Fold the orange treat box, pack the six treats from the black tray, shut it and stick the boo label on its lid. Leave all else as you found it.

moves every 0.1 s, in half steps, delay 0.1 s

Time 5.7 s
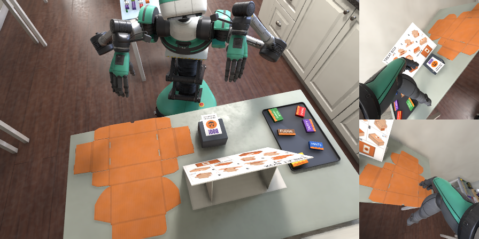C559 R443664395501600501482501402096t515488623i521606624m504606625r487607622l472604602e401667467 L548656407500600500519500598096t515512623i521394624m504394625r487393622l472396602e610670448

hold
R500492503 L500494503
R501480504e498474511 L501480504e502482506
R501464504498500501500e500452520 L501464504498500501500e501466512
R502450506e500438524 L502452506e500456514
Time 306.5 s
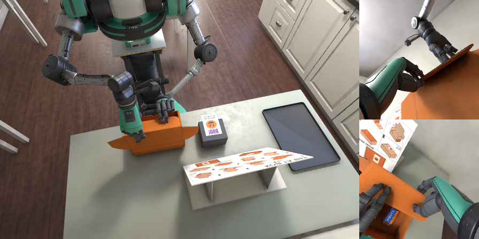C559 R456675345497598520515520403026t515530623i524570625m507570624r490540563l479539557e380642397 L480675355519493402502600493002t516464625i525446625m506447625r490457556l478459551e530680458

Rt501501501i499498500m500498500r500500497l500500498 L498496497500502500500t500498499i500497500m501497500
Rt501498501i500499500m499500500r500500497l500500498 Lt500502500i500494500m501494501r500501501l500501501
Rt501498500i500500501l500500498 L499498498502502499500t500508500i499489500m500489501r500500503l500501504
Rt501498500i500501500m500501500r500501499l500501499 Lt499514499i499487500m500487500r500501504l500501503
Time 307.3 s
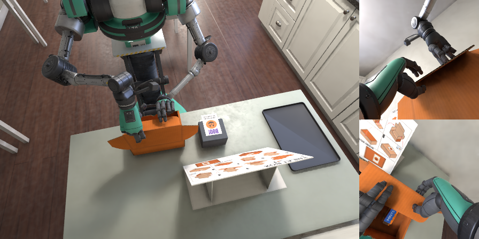C559 R456676345497598519515520403034t515522624i523572625m507571625r490540562l479539557e379642397 L480675355515493401501600493029t515476624i524432625m506432625r490460563l478461558e532679459

R500506500i500496500m500495500 L490514566t500503500i500495500r500500502
R500508500t500501500 L499512564500498500500
R500510500t501506499i501500500m500499499 L552502549511492502500t500506500i500495500m500494500r500499501
R500512497497500500500t501509499i500500499m500500499r500500499l500501499 L607488529522486504500i500495500r500499501
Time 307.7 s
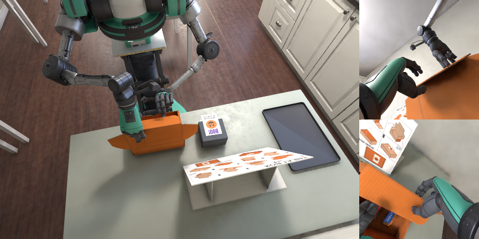C559 R456676345497598519515520403034t515519624i523568625m507568625r491540566l479539559e380643397 L480677369517495402501600495036t515479624i524428625m506428625r490461565l479461559e538679469

R502512496r500501498l500501498 L629478511530482508500e586442554
R500510497i500499500 L630472496537480510500
R499510496497500500500r500500498 L625466479541478513500
R499512496494500499500l501500499 L619464467544476513500
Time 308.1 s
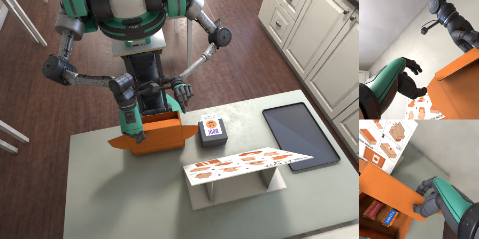C559 R456677344498598518515518403028t515526623i524568625m506568624r491541564l478540558e379643397 L508673371529521406493598520046t515484624i524423625m506423625r490460566l479461559e554666479

R501512494494500499500 L599458456550484516500
R501510494493500500500 L576452451557492518500
R499508496492500499500 L553450450559502517500e526446484
R500506497492500499500 L537452452557510518500e519450474
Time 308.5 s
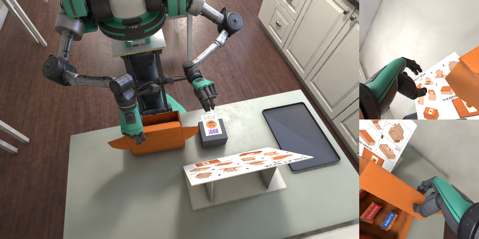C559 R456678343498599514515514402027t515526623i524568625m506568624r491540563l479540557e378644397 L526667364533553422480585550046t515484624i524423625m506423625r490460566l479461559e561656480

R499506498493500500500 L525460460553522516500e520442476
L518466467550536511500
L515474477543546506500
L512480486537552503500
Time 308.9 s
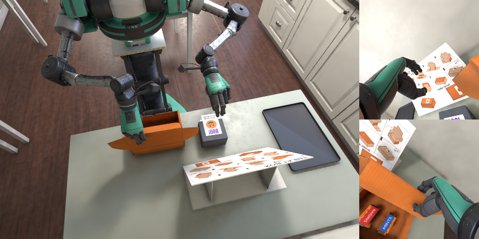C559 R456679343499600509515509402027t515527623i524568625m506568624r491540563l479540557e377644398 L532659356512585449488552585046t515484624i524423625m506423625r490460566l479461559e566641475

L509486491532556504500
L507494495526560509500
L505504497518564514500
L504514502510566520500
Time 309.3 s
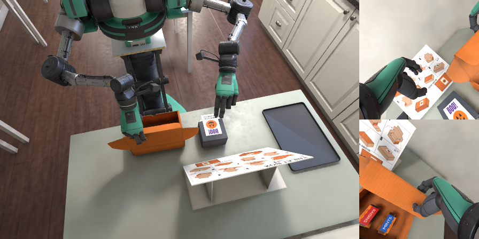C559 R456679343499600509515509402027t515527623i524568625m506568624r491540563l479540557e377644398 L532658356494594467521533592046t515484624i524423625m506423625r490460566l479461559e567636473

L503524505505566528500
L502540506502568538500
Rt500504500i500498500m500497500 L499554508501564543500
L496564505507546544500
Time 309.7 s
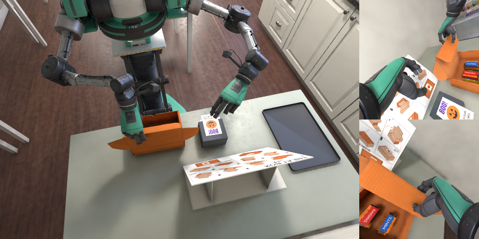C559 R456679343499600509515509402026t515527623i524568625m506568624r491540563l479540557e377644398 L532663358462591483557537573046t515484624i524423625m506423625r490460566l479461559e563643465

L494572502515528541500
L493578500523512535500
R500504500 L493582500529502531500
L494578499528500529500
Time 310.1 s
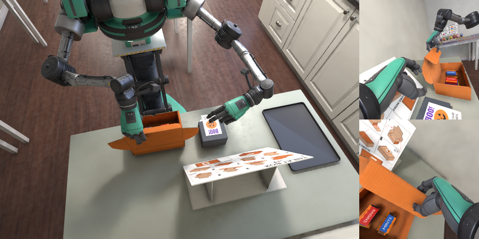C559 R456679343499600509515509402024t515527624i524567625m507566625r491540563l479540557e377644398 L530679360432573504557551564046t515484624i524423625m506423625r490460566l479461559e549652448

L496550501518500519500
L496518501
hold
hold
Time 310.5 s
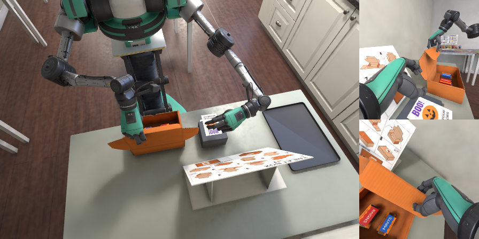C559 R456679343499600509515509402024t515528624i524567625m507566624r491540563l479540557e377644398 L528688360423563511551550570046t515484624i524423625m506423625r490460566l479461559e544652442

hold
Rt501505499i500497500m500497500
hold
hold
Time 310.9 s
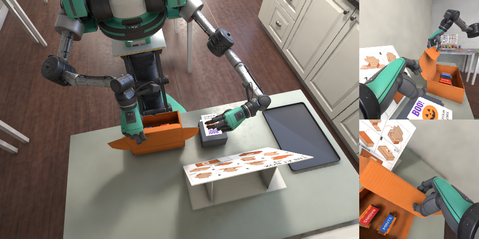C559 R456679343499600509515509402023t515528624i524566625m507566625r491540563l479540557e377644398 L528688360424564511552550570046t515484624i524423625m506423625r490460566l479461559e544652442

hold
Rt500506499i499498499
Rt501508498i499497499m499496499
Rt501509498i499496499m499495499
Rt501510497m500495498r499501499l500500499
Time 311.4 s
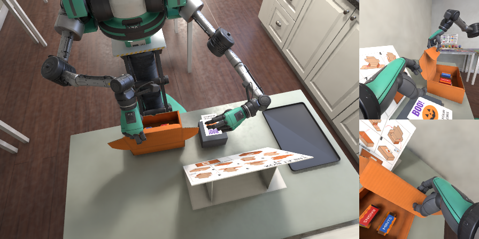C559 R456679343499600509515509402022t515528624i523565625m506565625r491540563l479540557e377644398 L529688360424564511552549570046t515484624i524423625m506423625r490460566l479461559e544652442

Rt501511497i500495499m500495498
Rt501512497m500495498
Rt501512497i499495499m500495498r500500499
Rt501513497i499495499m500494498
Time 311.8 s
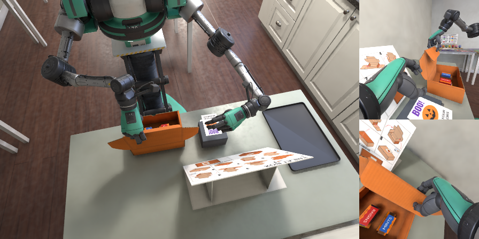C559 R456679343498600509515509402017t515531623i524563625m506563624r490541562l479540556e377645398 L529688360424564511552549570046t515484624i524423625m506423625r490460566l479461559e544652442

Rt501513496i499494498m500493498l500500499
Rt501514496i499493498m499492498
Rt501514495i499493498r500501499
Rt501515495i499493498m499492497 L500500500
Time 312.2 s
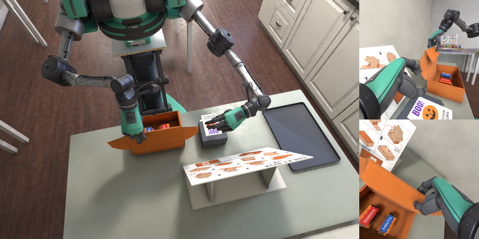C559 R456679343498600509515509402011t515535623i523560624m506560624r490541561l478540555e377645398 L529688360424564511552549570046t515484624i524423625m506423625r490460566l479461559e544652442

Rt501515495i499493498m500492497l500501499
Rt502515495i499493498m500492497r500500499
Rt502516494i499492498m500492497
Rt502517494i499492498m499492497r500500499
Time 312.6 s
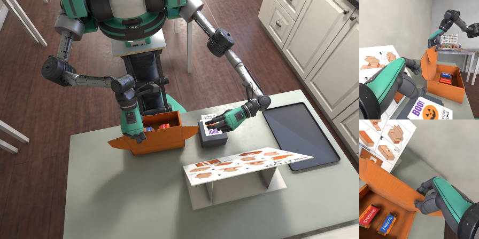C559 R456679343498600509515509402004t515538622i523557624m506557623r490542560l478541554e377645398 L529688360424564511552549570046t515484624i524423625m506423625r490460566l479461559e544652442

Rt502517493i499492498m499491497l501500499
Rt501515494i499493498m500493497
R500498500502500499500t500505498i500498499m500497499l501500500
R498496501504500499500t500499500i500501500m501501500l499500501
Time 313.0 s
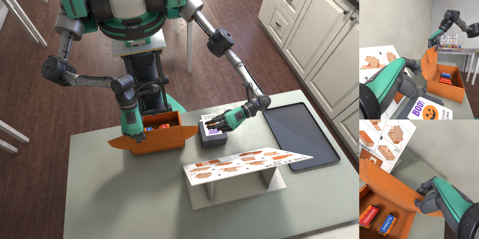C559 R456679343498600509515509402002t515539622i523556624m506556623r490542559l479541554e377645398 L529688360424564511552549570046t515484624i524423625m506423625r490460566l479461559e544652442

R500496503506500501500t500499500i500502500m500502500
R500496503506500501500t500499499i500502499m500502499
R500498503506500501500i500501499
R500498503507500503500i500499499
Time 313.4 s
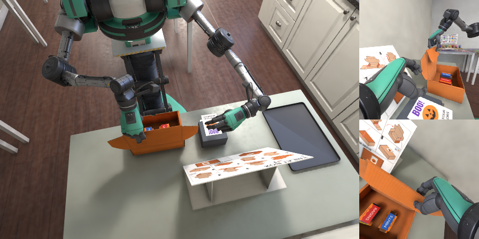C559 R456679343498599513516513402012t515533623i523560624m506560624r490542559l478541554e378644397 L529688360424564511552549570046t515484624i524423625m506423625r490460566l479461559e544652442

R500496503507500503500t500496500i500506500m500506500r500500502l501500501
R498494501507500500500t500493501i500509501m500509501r500500503l501500502
R498492501508500501500t500492501i500510501m500510501r500501503
R500490500511500502500t500493501i500505501m500505501r500500502l500500502
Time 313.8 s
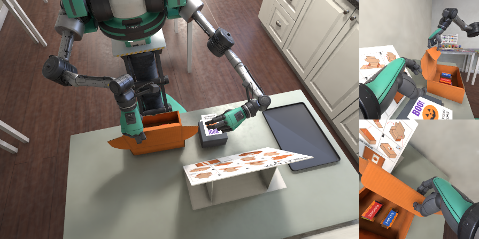C559 R456678344497598519515519403026t515527623i523568625m506568624r490542562l478540556e380643397 L529688360424564511552549570046t515484624i524423625m506423625r490460566l479461559e544652442

R502488499511500502500t500491501i501503501m500504501r500500502
R499488498511500502500l500500502
R501482494517500503500t500495500m500501500r500500502
R500472490522500504500t501497500i500502500m500501500r500499501
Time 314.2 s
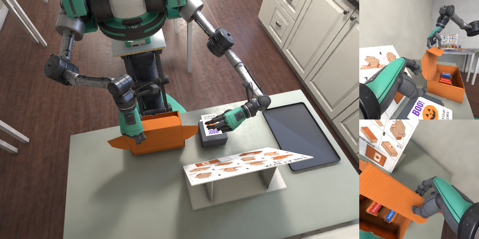C559 R456675344496596528515528405040t515518625i524572626m506573625r490542564l478540558e384640396 L529688360424564511552549570046t515484624i524423625m506423625r490460566l479461559e544652442

R502450489525500504500t501500500m500501500r500499501l501499501
R500432490525498504500t500501500i500503500m500503500r500499501e545440490
R480444500504484495500t499500500i500504500m500504500e485468493
R457470511478470483500e410514505
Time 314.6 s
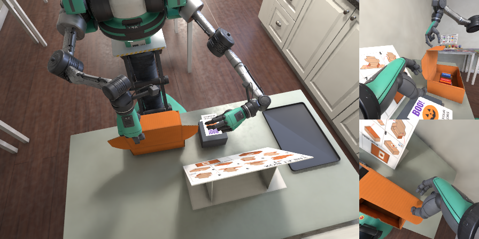C559 R456665343493590543515544411043t516517624i524574626m506574625r490541565l479540559e391632394 L529688360424564511552549570046t515484624i524423625m506423625r490460566l479461559e544652442

R442486519467466477500
R441486520464464477500
R442486519462462478500
R444490518463464480500
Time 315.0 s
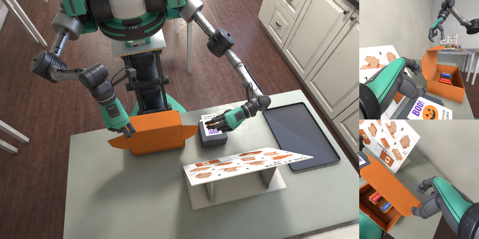C559 R444660345500598519545517412046t515516624i524577626m506577625r490540566l479539559e363639400 L528688360424564511552549570046t515484624i524423625m506423625r490460566l479461559e544653442

R442490519464464477500
R440492519464462477500
R433496516467460474500
R430502516472458471500
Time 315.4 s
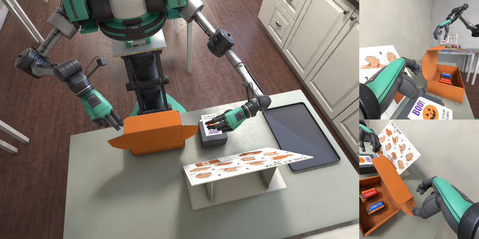C559 R434658347513599495565488425046t515516624i524577626m506577625r490540566l479539559e346643411 L529688360424564511552550570046t515484624i524423625m506423625r490460566l479461559e544653442

R429510511481462470500
R430518506489464471500
R428528500500464468500
R425538495508462467500
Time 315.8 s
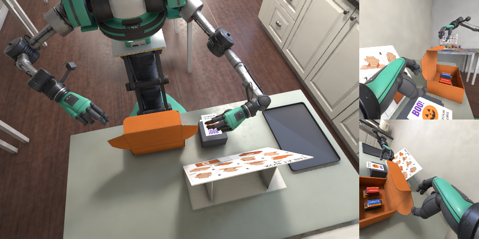C559 R420660350536592487579462451046t515516624i524578626m506577625r490540566l479539559e330643427 L528688360424564511552550570046t515484624i524423625m506423625r490460566l479461559e544653442

R427550491514462465500e522544497
R436560487520466466500e540550477
R456570480528478470500e553548460
R477582472535488477500
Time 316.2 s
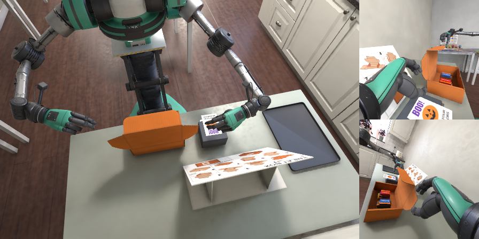C559 R404670348561578511577444468046t515516624i524578626m506577625r490540566l479539559e336653426 L528688360424564511552549570046t515484624i524423625m506423625r490460566l479461559e544652442

R499594461544498486500
R513602456549504492500
R515570472534504496500
R509526491
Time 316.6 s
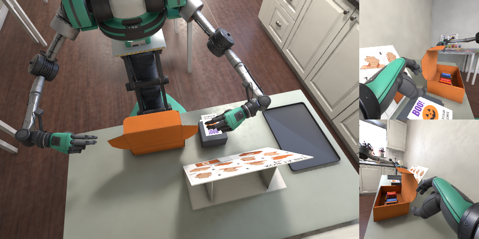C559 R403688342569566531571448453046t515516624i524578626m506577625r490540566l479539559e349659416 L529688360424564511552549570046t515484624i524423625m506423625r490460566l479461559e544652442

hold
R500500503
R501500502 L497498500
R514500502501502502500 L488500494
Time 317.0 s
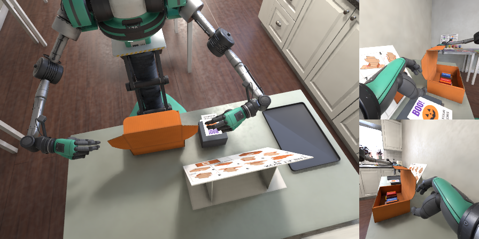C559 R404691341569563534571450450046t515516624i524578626m506577625r490540566l479539559e352659414 L529688360424564511552549570046t515484624i524423625m506423625r490460566l479461559e544652442

R528498505 L476500490
R533496506 L469500490
R535494507 L467498492
R524496513 L476500500500500500500
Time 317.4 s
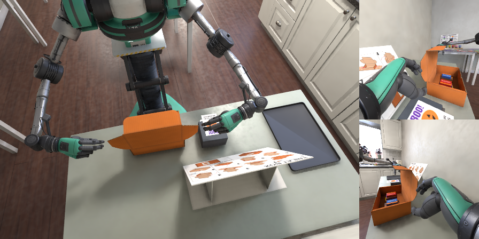C559 R410690342569564534571451449046t515516624i524578626m506577625r490540566l479539559e352661416 L523688358424564511552549570046t515484624i524423625m506423625r490460566l479461559e543655443

R512498516 L485498510
R507498520 L487498517
R508498521e478500521 L487498519
R507498524 L486498522
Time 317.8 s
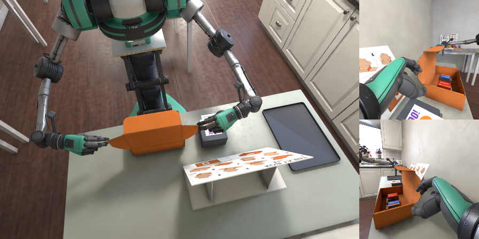C559 R413690345569564534571451449046t515516624i524578626m506577625r490540566l479539559e348662420 L519688360424564511552549570046t515484624i524423625m506423625r490460566l479461559e546658449

R509500526 L482498523e520506532
R515500531 L476498525
R522500534m500503501 L467500526m500496501
R520502525m501507502 L471502518m501493502
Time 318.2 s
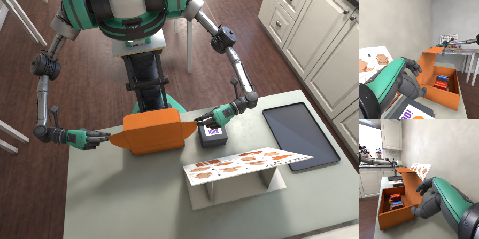C559 R415689351570564533570451448043t515516624i524578626m506571624r490540566l479539559e343662425 L516687365424564510551549570042t515484624i524424625m506429623r490460566l479461559e551659457

R515504511500498500500m501509502 Lm501490503
Rm501505501 Lm501492502
Rm500500499
L498498501500502500500
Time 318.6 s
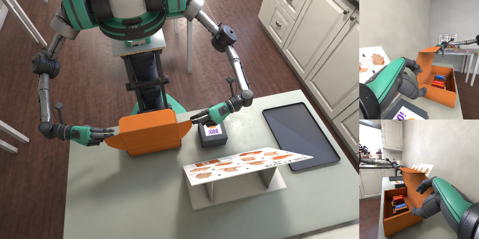C559 R417690353569564533570450449047t515516624i524578626m507579626r490540566l479539559e343662426 L514687367424564511552549570047t515484624i524423625m507421626r490460566l479461559e551660458

L498498501
Rm500499500 Lm500499500
R498498501 Lm500500499
hold
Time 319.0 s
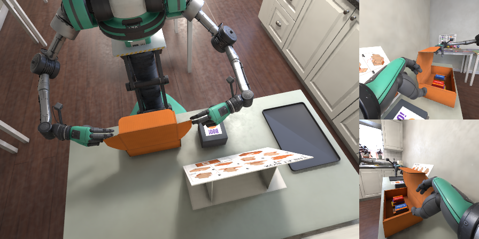C559 R417690353569564534570450449047t515516624i524578626m507578625r490540566l479539559e343662425 L514687367424564512552549570048t515484624i524423625m507420626r490460566l479461559e550660457

Lm500501499
hold
Lm500501500
R487500495 L506500498m499502500
R459500487 L517500493
R443500479 L524500485500498500500m500501500
